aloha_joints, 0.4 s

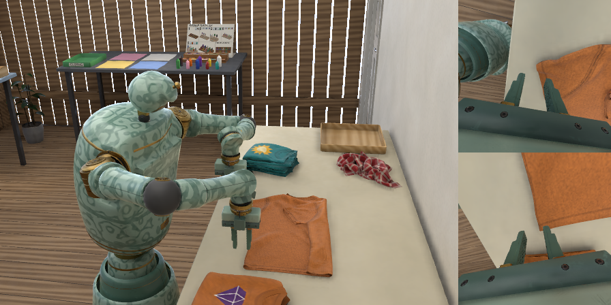R joints 116 31 -110 106 -109 89 -55, 492 -121 73, 0 0 -100, 98 20 0, 31. L joints 80 53 -70 144 128 -127 54, 340 195 73, 0 0 -100, 98 19 0, 35. Torso joints 222. Base. Camera 916 -1287 919, -33 85 -40, 93 35 -3
[1.395, 0.930, -1.215, 2.511, 2.240, -2.224, 0.939, 0.32, 2.032, 0.535, -1.912, 1.852, -1.903, 1.559, -0.966, 0.28, 0.222, 0.000, 0.000, 0.000]

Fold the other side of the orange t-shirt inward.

[1.325, 0.943, -1.202, 2.480, 2.164, -2.211, 0.872, 0.32, 1.997, 0.520, -1.924, 1.805, -1.915, 1.533, -0.982, 0.28, 0.222, 0.000, 0.000, 0.000]
